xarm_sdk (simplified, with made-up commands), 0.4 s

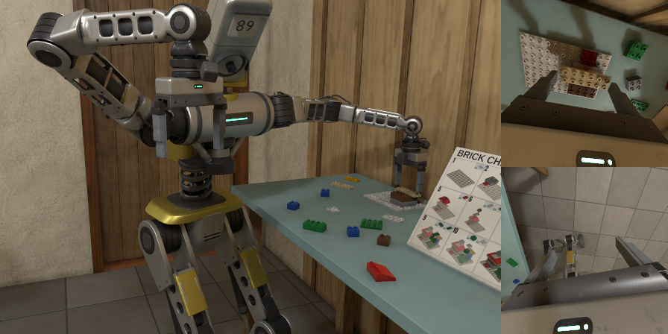R 370 -321 344, 0 0 -100, 0 -100 0, 110. L 253 661 74, 1 0 -100, 95 -32 0, 96. Base. Camera 1036 -780 497, -72 65 -23, 67 74 1
right.set_servo_cartesian([369.6, -321.0, 344.0, -179.9, 0.0, 0.0])
right.set_gripper_position(850)
left.set_servo_cartesian([252.9, 661.4, 74.0, 179.7, -0.2, 71.3])
left.set_gripper_position(740)
base.move(0.0, 0.0, 0.0)

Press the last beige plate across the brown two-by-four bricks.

right.set_servo_cartesian([369.4, -321.1, 343.7, -179.9, 0.0, 0.0])
left.set_servo_cartesian([194.2, 713.4, 80.2, 179.9, -0.4, 75.8])
left.set_gripper_position(729)
base.move(0.1, 0.0, 0.0)
